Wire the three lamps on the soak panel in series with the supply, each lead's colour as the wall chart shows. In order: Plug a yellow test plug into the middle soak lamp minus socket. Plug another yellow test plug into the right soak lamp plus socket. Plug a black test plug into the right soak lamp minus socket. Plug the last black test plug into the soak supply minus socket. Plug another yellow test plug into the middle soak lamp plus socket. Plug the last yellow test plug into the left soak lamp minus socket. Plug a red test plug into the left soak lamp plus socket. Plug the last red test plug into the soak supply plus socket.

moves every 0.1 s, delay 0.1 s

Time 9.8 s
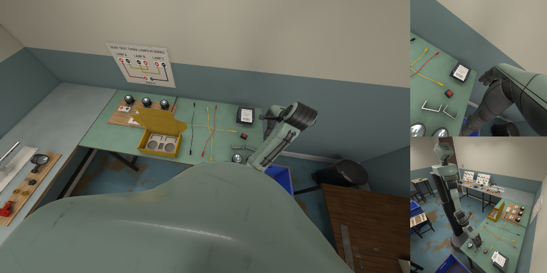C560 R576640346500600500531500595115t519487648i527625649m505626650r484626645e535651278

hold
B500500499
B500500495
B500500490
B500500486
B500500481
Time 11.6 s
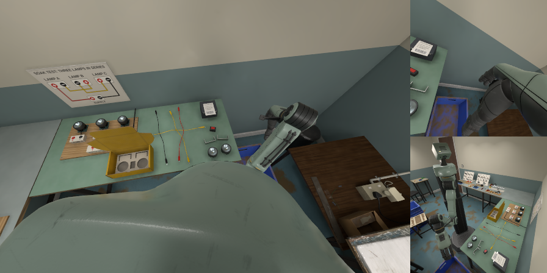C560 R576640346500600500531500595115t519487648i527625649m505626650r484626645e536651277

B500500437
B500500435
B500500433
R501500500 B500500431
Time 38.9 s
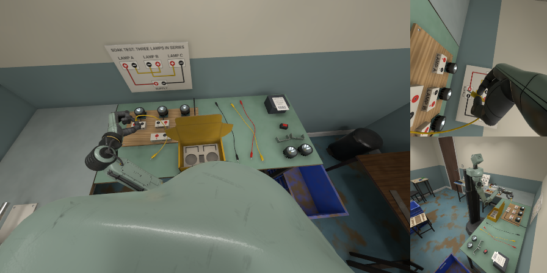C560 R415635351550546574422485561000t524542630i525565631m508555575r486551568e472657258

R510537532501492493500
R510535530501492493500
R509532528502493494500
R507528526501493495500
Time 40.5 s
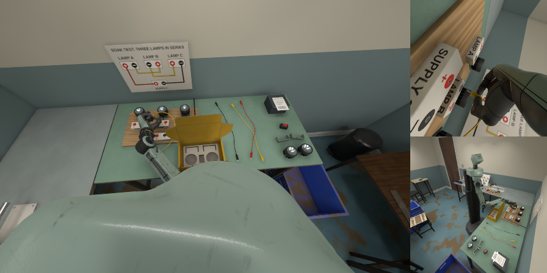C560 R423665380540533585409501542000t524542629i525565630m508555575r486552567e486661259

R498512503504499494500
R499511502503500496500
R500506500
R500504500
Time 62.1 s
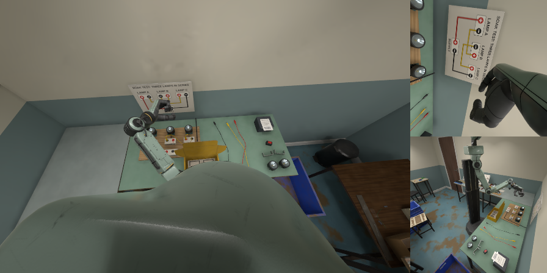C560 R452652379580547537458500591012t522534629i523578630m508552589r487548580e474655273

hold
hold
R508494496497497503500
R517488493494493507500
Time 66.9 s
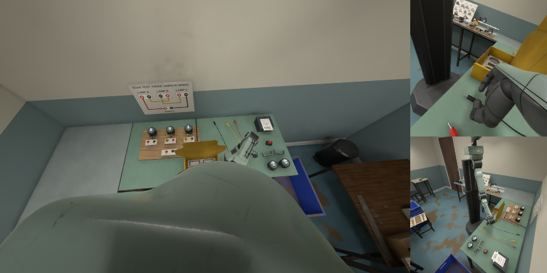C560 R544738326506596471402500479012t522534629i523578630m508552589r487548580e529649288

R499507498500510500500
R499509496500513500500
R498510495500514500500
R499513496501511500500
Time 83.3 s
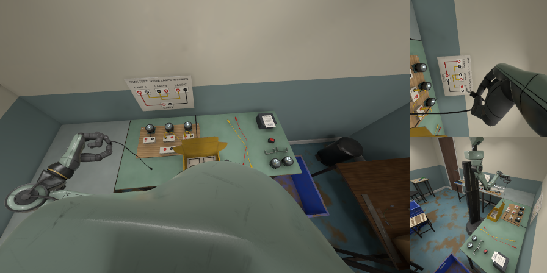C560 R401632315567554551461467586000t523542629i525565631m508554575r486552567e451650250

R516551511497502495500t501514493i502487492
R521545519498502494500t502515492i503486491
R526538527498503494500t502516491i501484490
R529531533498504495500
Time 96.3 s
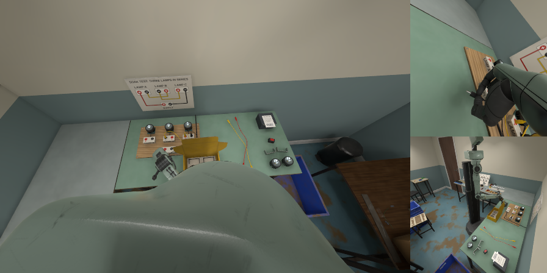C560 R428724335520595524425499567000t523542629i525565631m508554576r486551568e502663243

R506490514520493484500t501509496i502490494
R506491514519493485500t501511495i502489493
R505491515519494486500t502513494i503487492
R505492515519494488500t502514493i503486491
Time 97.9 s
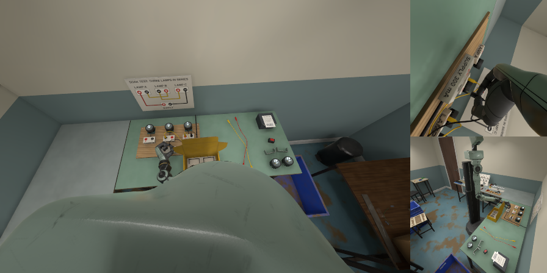C560 R436714358541525588409500542000t523542629i525565632m508555575r486552567e501663243

hold
hold
R499506499
R499512499
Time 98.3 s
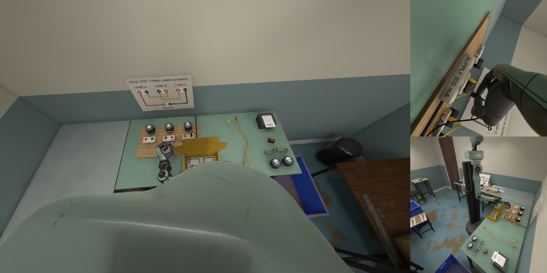C560 R436714358541525588409500542000t523542629i525565632m508555575r486552567e501663244

R500510500
R500506500
R500504500
R500504500
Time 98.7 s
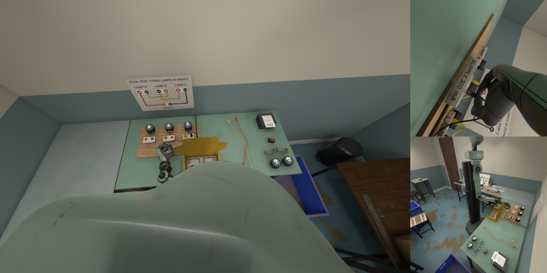C560 R436718357541525588409500542000t523542629i525565632m508555575r486552567e500663245

R500504499
R499504498
Rt501509496i501491494
R500502499t502510495i501489493m500499501
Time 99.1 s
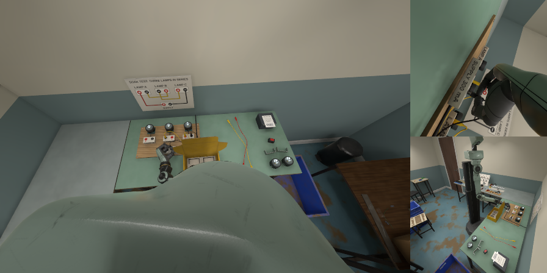C560 R435719357541525588409500542000t522542629i525565632m508555575r486552567e499663245

Rt503512494i502488492
Rt503514493i503487491
R500502500t504517491i504483488
R500503499t504520490i504481487
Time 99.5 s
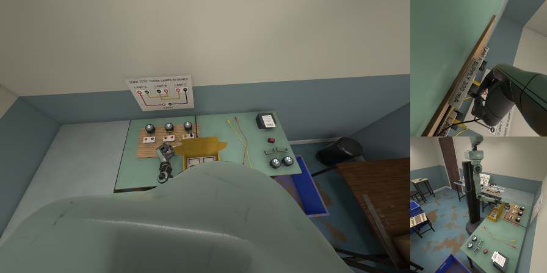C560 R436719357541525588409500542000t522542629i525565632m508554576r486552567e499663245

R499505499t504520489i504481486
R500506499
R500505500
R501506499
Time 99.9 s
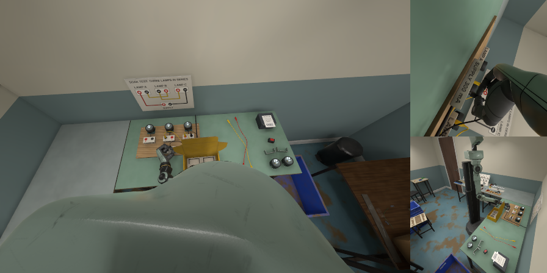C560 R435720357541525588409500542000t522542629i525565632m508554576r486552567e498663246

R501507499
R501509499
R502509499
R502510500
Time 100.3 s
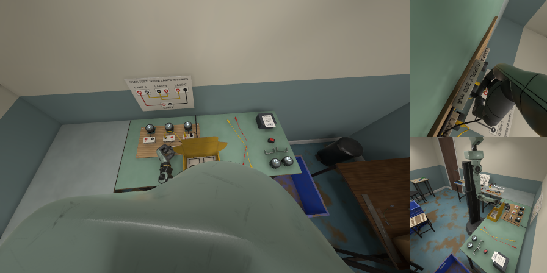C560 R436722357541525588409499542000t521543629i525565632m508554576r486552567e498663246

R502508500
hold
hold
R501506500
R500504500
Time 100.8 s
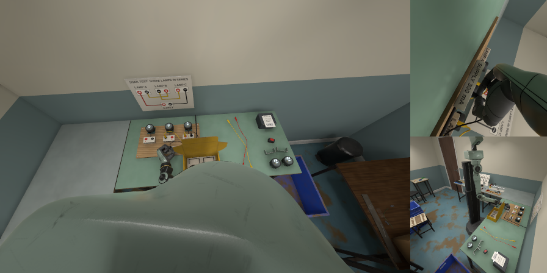C560 R436722357541525588409499542000t521542628i525565632m508554576r486552567e498663247

hold
hold
R500501499t505515493i503485490
R499499499t502505498i501494497
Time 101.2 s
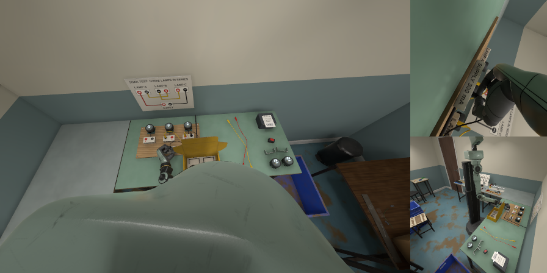C560 R436722357541525588409499542000t521542628i525565632m508554576r486552567e498663246

R499499499t500499500i501500500
R499498497i500501500
R496495491499500500500t499499500i500501500
R494489486498500501500i500501499
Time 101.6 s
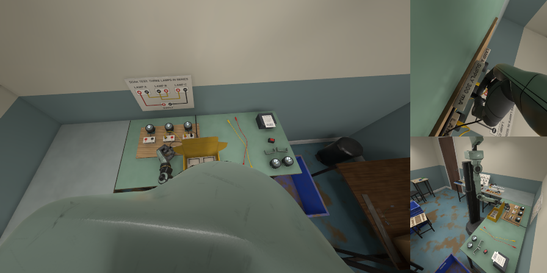C560 R435721356541526588409500542000t521541629i525567633m508554576r486552567e499663245

R494479484496500502500t500497499i500504499m500499503r500499502
R494471486493500503500t501494500i499509499m500499507r500497507
R499475486490500501500t501491500i498511499m500498509r500497508
R503485484489499498500t501490501i498511500m500500507r500498508
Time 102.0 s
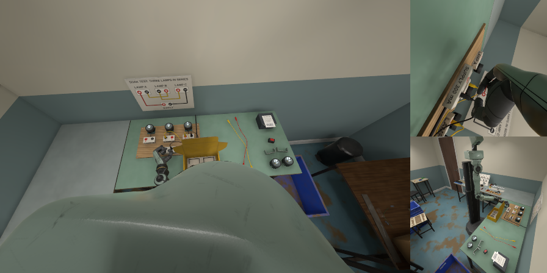C560 R433712349540534585409501542007t522536629i525573631m508552581r486550572e506663240

R505491482488499497500t500490501i498510500m500500506r500499505
R509491481486500496500t500493500i499507500r500500504
R513490480484500495500t500497499
R516490479483499494500t500500499
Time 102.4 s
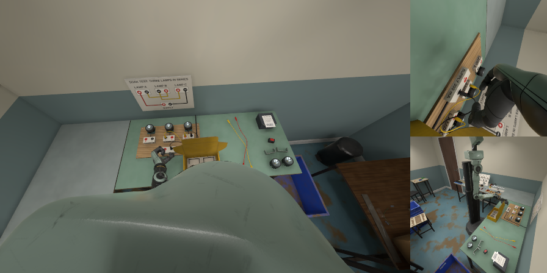C560 R436708340541549577409514539024t522525629i522585631m508552589r486548579e511662236

R522488479480500493500t500502500
R529488478476502491500
R532489479475503490500
R534490483475504489500
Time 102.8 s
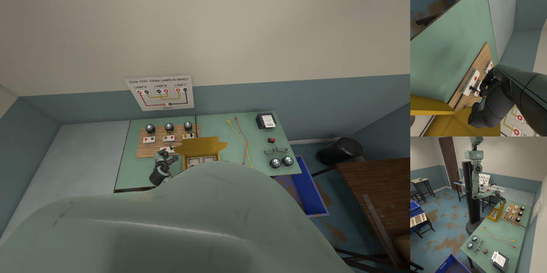C560 R447703329547566559412536531023t522527629i522586631m508552589r486549580e511662235

R539491487475506488500
R543491489475507488500
R548494492477506490500
R552497495481505493500
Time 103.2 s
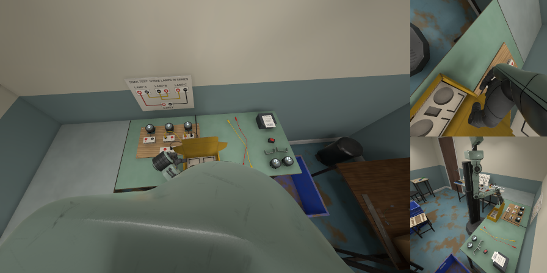C560 R465700322560574530420558518023t522527629i522586631m508552589r486549580e504663239

R552499498486505497500
R550501500490505500500
R547503501493505502500
R544504502495505504500
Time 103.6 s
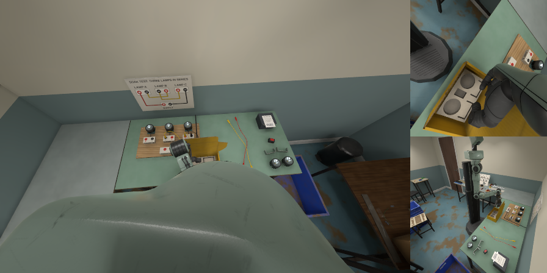C560 R487700320562577512422561510023t522527629i522586631m508552589r486549580e503663238

R542504503496506505500
R541505503497506505500
R539506503499504506500
R538507504500503507500
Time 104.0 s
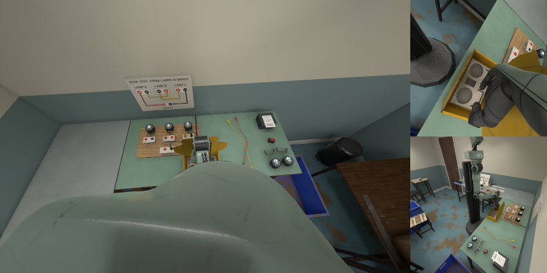C560 R504702320555584504417554512023t522527629i522586631m508552589r486549580e501663238

R538508504501503507500
R537508504502503508500
R536508504503502508500
R538509504503503508500
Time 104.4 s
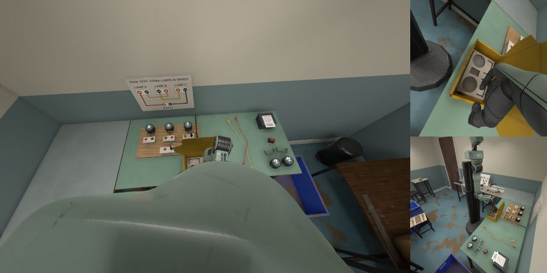C560 R520706322542590504410541516023t522527629i522586631m508552589r486549580e501663241

R541511505504504508500
R543512506504504508500
R547514506503504508500
R551516506502505507500
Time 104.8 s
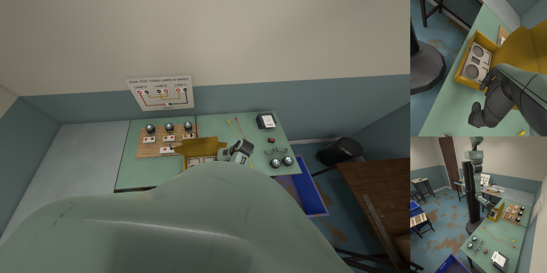C560 R538711325530595508407527523023t522527629i522586631m508552589r486549580e506663249

R552518506500503506500
R550518505498501506500
R545516504498499506500
R539515502497497506500
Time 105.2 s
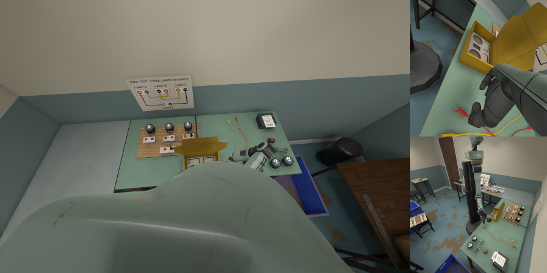C560 R560719327518598507405516526023t522527629i522586631m508552589r486549580e521659262

R532513501496496506500
R525510501495495506500
R520509500495495506500
R518508499495495506500
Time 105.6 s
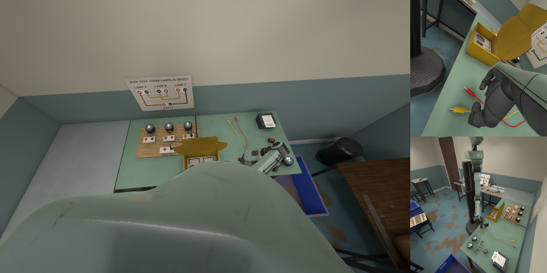C560 R573725327507600502402507519023t522527629i522586631m508552589r486549580e537652272

R516506499494495506500
R512504500494495505500
R506502500
R501500500499499500500
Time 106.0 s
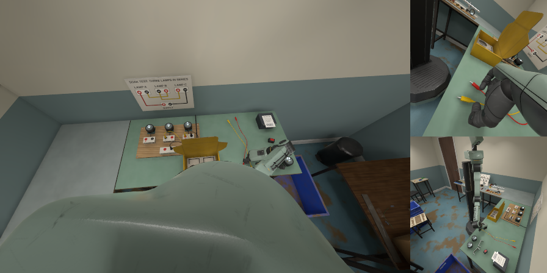C560 R579728327498600494401499511023t522527629i522586631m508552589r486549580e548644280

hold
hold
R500503498498495498500t500502500i500498500
R500507496496490497500t501505500i501495500
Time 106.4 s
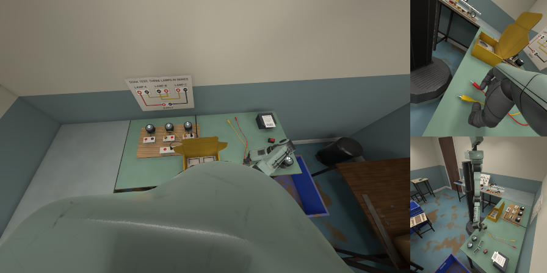C560 R579727327499600494401500511023t522527629i522586631m508552589r486549580e548644281

R498509495494487497500i501495500
R498510494494486496500t500503500i501495500
R499512496496488496500t500502500i501495500
R499515497497492497500i500495500
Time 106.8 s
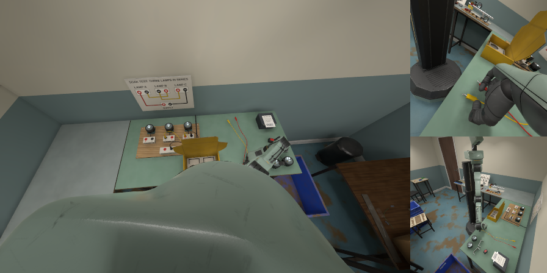C560 R579732324507599486401505490014t522532629i524579631m508552589r486549580e547641286

R500515499t500502500i500495500
R500512500500499500500t500503500i500495500
R500507500t500504500i501495500
Rt500504500
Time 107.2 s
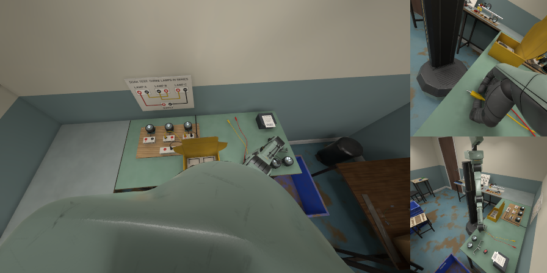C560 R579737323509598484401506484008t523535629i524572629m508552589r486549580e550637290

Rt499504500i500497501
Rt500503500i500497501
Rt500503500i500497501
R500503499t500504500i500500501
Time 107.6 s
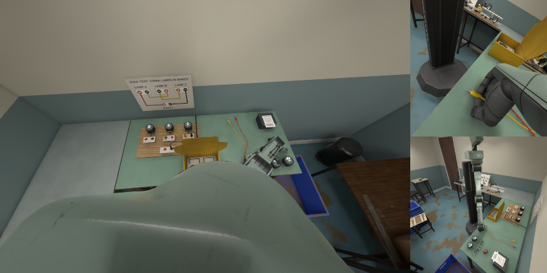C560 R579737323509598485401507484001t523539628i525568629m508552589r486549580e550637290

Rt500502499i500499500
Rt500502499m500500498r500500498
Rt500503499i500497500r500500497
Rm500500497r500500497
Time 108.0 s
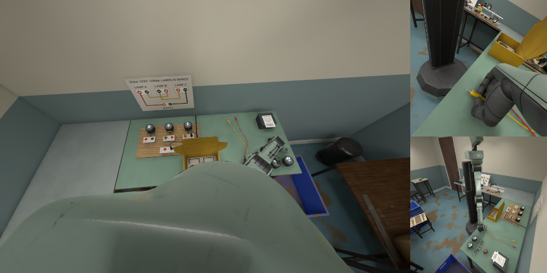C560 R579737323509598485401507484000t522540628i525567629m508552588r486549578e550637290

R500500499
R500497499
R500494499
R500490500t501504499i501497499r500500499
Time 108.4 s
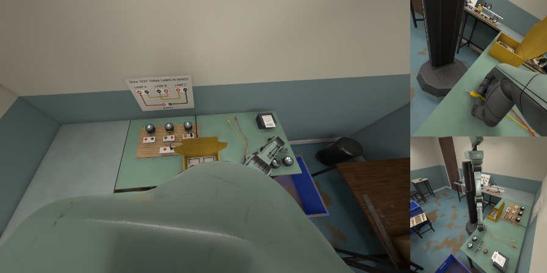C560 R579736323509598485401507485000t522541628i525566630m508552586r486549576e548639288

R499486500i501496498m500500499
R499485499t500504499i501495498m500501498r500501498
R500491500t500505498i501494497m500500497r500501498
R500497500t500506498i501493497m500500497r500501498
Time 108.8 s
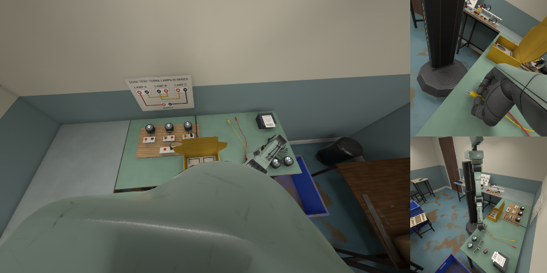C560 R579731323509598485401507485000t523542628i525566631m508553584r486549575e546643286

Rt500507497i501493496r500500498
Ri501492496m500501497r500501497
Rt501508497m500500497r500501497
Ri502492495m500500497r500501497
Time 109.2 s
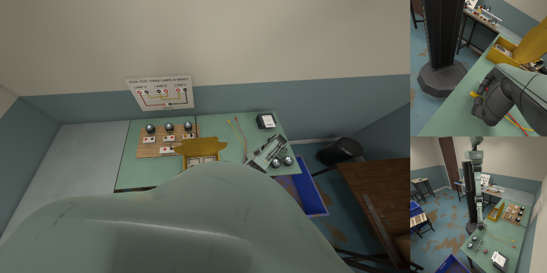C560 R579730323509598485401507485000t522542629i525566631m508553580r486550571e545642286

R502498501502501498500m500501497r500501497
R504495502504502496500
R506491502506503494500
R508486504508504492500
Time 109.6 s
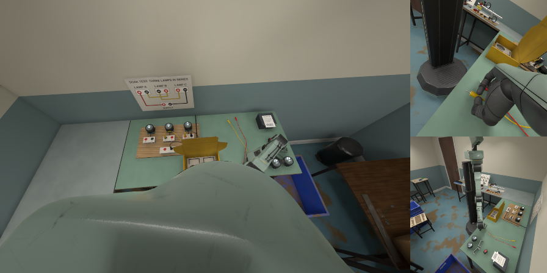C560 R580729324513598488401511487000t523542629i525566631m508554577r486552568e542646281

R509482506509504492500i501491494m500500499
R509480507509504492500t501510496i502489493
R510476509510505491500t501511495i502488492
R511473512511505490500t501513494i502486491
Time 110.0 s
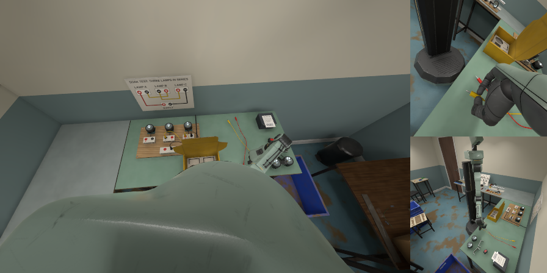C560 R585720327525597501403525496000t523543629i526566631m509554576r486552568e536652275

R512468514511505489500
R511464516511506488500t501514493i503485490
R511460519512506488500
R511458521511506489500t501515492i502484489
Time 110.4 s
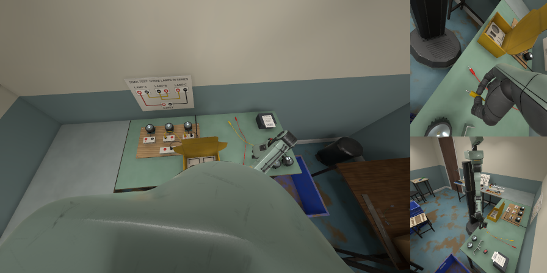C560 R591705334542590514409541510000t523543629i526566631m509554576r486552568e532654271

R509457523510506491500
R506457524510505493500
R504459523509505495500
R503461521507505496500
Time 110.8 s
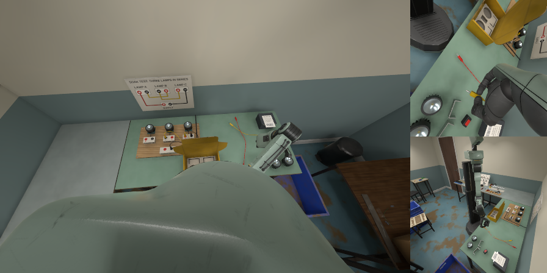C560 R595685345555580523417549525000t523543629i525566631m509554576r486552568e532653274

R501463521507505497500
R499463522507504497500t501512494i502487491m500500499r500500499
R497464521507504498500t500507497i501491494
R496465520507505499500t500506497
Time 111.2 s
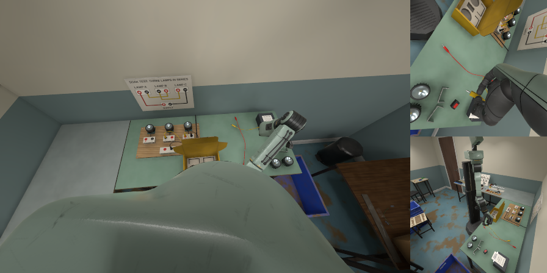C560 R595668355560575527421550536000t523543629i527566631m509554575r486552567e535650279

R495468519507504499500
R495470517507504499500
R494472516506504499500
R493472516506503499500
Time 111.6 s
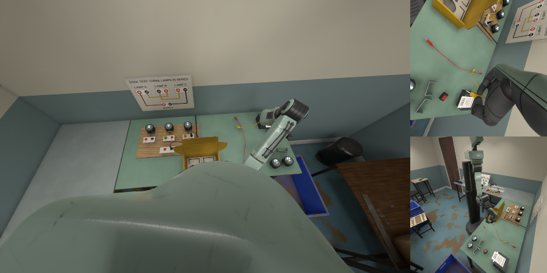C560 R593654363563571530425546547000t522542629i525566631m509554575r486552567e536647284

R491470516507503499500
R489468517507504499500
R487466517508504499500
R484465516508504500500
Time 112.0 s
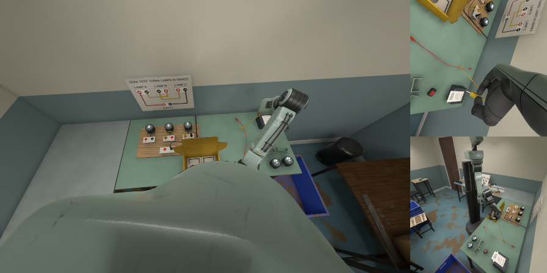C560 R589641369566568533428543554000t522542629i525566631m509554575r486552567e537645288

R482465515508504500500
R480466514508504499500
R477466513509504499500
R472464513509504499500
